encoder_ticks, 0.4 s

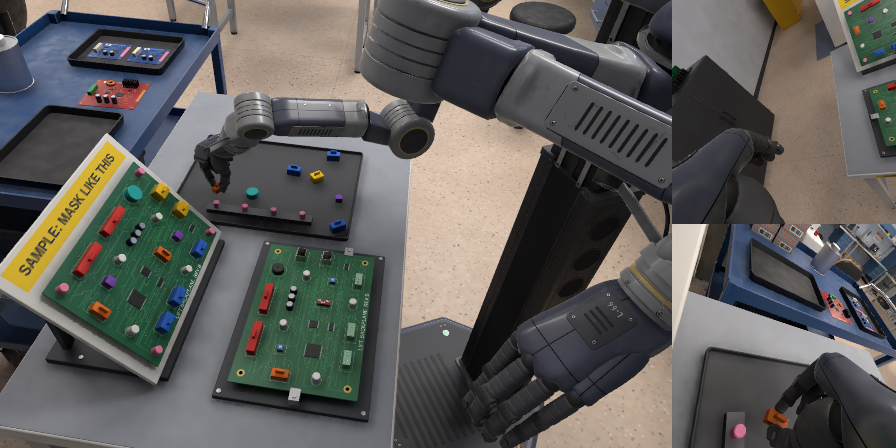R joints -1 20 5 80 -32 -77 55, 532 -315 42, 0 0 -100, 53 -85 0, 5, tips 15 31 124, 16 58 126, 7 44 72, -10 40 65, -22 39 58. L joints -10 104 84 127 -72 -102 -114, 328 382 308, 0 0 -100, -100 0 0, 96, tips 15 12 123, 21 -106 124, 4 -106 125, -13 -107 122, -28 -104 102. Torso joints 708. Base. Camera 596 540 751, -26 -66 -70, -94 33 4
2037,2276,2101,2955,1688,1167,2673,5,15,31,124,16,58,126,7,44,72,-10,40,65,-22,39,58,1929,3236,3004,3490,1233,884,751,96,15,12,123,21,-106,124,4,-106,125,-13,-107,122,-28,-104,102,708,0,0,2048

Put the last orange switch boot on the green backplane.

2021,2156,2060,3174,1831,1181,2395,2,15,33,124,16,56,126,7,44,73,-10,40,64,-21,39,58,1929,3236,3004,3490,1233,884,752,96,15,12,123,21,-106,124,4,-106,125,-13,-107,122,-28,-104,102,708,0,0,2048
